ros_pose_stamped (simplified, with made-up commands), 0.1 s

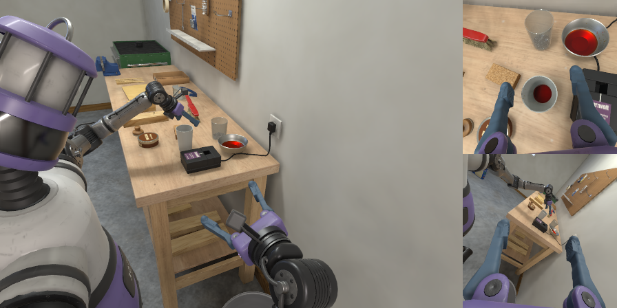R 383 -109 1178, -5 99 -13, 91 9 40, 100. L 510 615 1030, 62 25 -74, 43 -90 6, 100. Camera 197 -474 1550, 38 76 -52, 91 -42 4
right_pose: {position: {x: 0.3828, y: -0.1086, z: 1.1781}, orientation: {x: -0.395, y: -0.638, z: -0.545, w: 0.374}}
right_gripper: {position: 0.1000}
left_pose: {position: {x: 0.5096, y: 0.6147, z: 1.0299}, orientation: {x: -0.908, y: -0.216, z: -0.356, w: 0.051}}
left_gripper: {position: 0.0995}

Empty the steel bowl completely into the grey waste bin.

right_pose: {position: {x: 0.3829, y: -0.1086, z: 1.1780}, orientation: {x: -0.395, y: -0.638, z: -0.545, w: 0.374}}
left_pose: {position: {x: 0.5236, y: 0.6079, z: 1.0485}, orientation: {x: -0.905, y: -0.272, z: -0.326, w: 0.009}}
left_gripper: {position: 0.0595}
